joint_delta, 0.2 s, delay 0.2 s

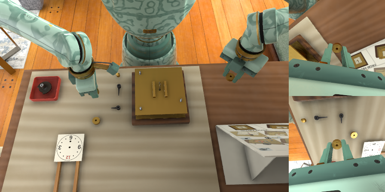R joints 128 42 -114 110 -105 91 -62, 504 -190 116, 0 -1 -100, 99 16 0, 26. L joints 93 57 -69 119 -137 128 152, 471 255 129, 1 0 -100, 68 73 1, 26. Torso joints 188. Base. Camera 818 -17 706, -44 -2 -90, 2 100 -3

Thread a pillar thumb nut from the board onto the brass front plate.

R533413526549546487226474 L542316472393464534555474 B500500500
